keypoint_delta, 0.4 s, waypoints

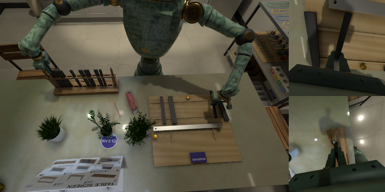R -614 783 611, -2 100 -2, -6 2 100, 9. L 515 928 450, -3 100 2, -100 -3 5, 15. Base. Camera 1013, 2 88 48, 100 -2 0

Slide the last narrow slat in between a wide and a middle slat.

R501517500501499481499500519 L405478500477492518442498504 B500500500
